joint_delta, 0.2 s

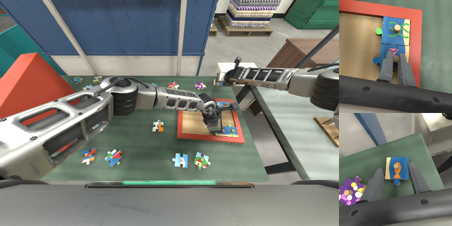R joints 75 37 -111 58 -136 26 69, 671 -323 59, 71 -7 -70, -10 -99 0, 44. L joints 67 -14 -108 61 -86 38 -33, 343 -249 34, -12 -56 -82, -98 22 0, 10. Torso joints 475. Base. Head 0 57. Camera 110 0 534, 55 0 -84, 0 -100 0

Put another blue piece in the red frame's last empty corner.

R490478497459521482482489 L499500500498501500498490
